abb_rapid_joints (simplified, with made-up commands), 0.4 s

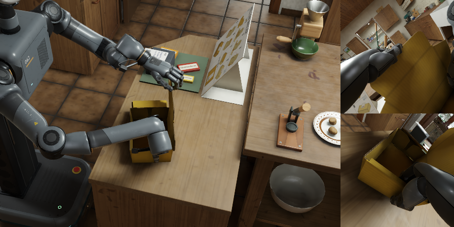R joints 60 42 -52 67 105 -78 -75, 634 -139 831, 4 0 -100, -22 97 -1, 15, tips 16 31 123, 25 62 124, 6 64 124, -14 63 121. L joints 44 22 -34 112 7 -84 44, 636 22 1039, 38 -7 -92, -91 15 -39, 0, tips 67 -95 79, 27 -82 105, 6 -85 111, -16 -79 106. Torso joints 595. Base. Camera 861 -1195 2179, -12 69 -72, 98 21 4
T_ROB_R: MoveAbsJ [60.4,42.0,-51.8,67.5,104.8,-78.1,-75.2], v10, fine, tool0;
T_ROB_R: g_MoveTo 15.0;
T_ROB_R: Set_thumb [16.3,31.3,123.2];
T_ROB_R: Set_index [24.8,61.8,124.2];
T_ROB_R: Set_middle [5.6,63.9,124.3];
T_ROB_R: Set_ring [-14.0,62.7,120.7];
T_ROB_L: MoveAbsJ [43.9,22.1,-34.5,111.5,7.3,-83.8,44.4], v10, fine, tool0;
T_ROB_L: g_MoveTo 0.0;
T_ROB_L: Set_thumb [66.8,-94.9,78.9];
T_ROB_L: Set_index [27.3,-81.6,104.5];
T_ROB_L: Set_middle [5.6,-84.6,110.9];
T_ROB_L: Set_ring [-15.8,-79.2,105.7];
Set_torso [595.1];
Set_base [0.0,0.0,0.0];

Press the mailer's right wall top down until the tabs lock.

T_ROB_R: MoveAbsJ [60.4,41.9,-51.8,67.3,104.7,-78.0,-75.3], v10, fine, tool0;
T_ROB_R: g_MoveTo 11.2;
T_ROB_R: Set_thumb [16.7,34.2,122.6];
T_ROB_R: Set_index [25.0,60.6,124.1];
T_ROB_R: Set_middle [5.6,64.7,124.4];
T_ROB_R: Set_ring [-13.8,62.1,120.6];
T_ROB_L: MoveAbsJ [42.9,22.5,-35.8,114.8,6.7,-86.1,45.7], v50, fine, tool0;
T_ROB_L: Set_thumb [66.8,-94.9,79.9];
T_ROB_L: Set_index [27.4,-81.3,104.5];
T_ROB_L: Set_middle [5.6,-84.4,111.0];
T_ROB_L: Set_ring [-16.0,-79.1,105.6];
Set_torso [596.0];
